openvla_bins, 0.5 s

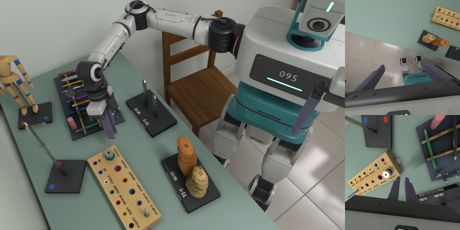R -220 66 950, 12 76 63, 9 -64 76, 17. L 330 56 543, 0 60 80, -86 -41 31, 128. Base. Camera 884, 0 -60 -80

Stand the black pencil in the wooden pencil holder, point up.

81 85 163 139 59 141 34 128 128 128 128 128 128 255 128 128 128
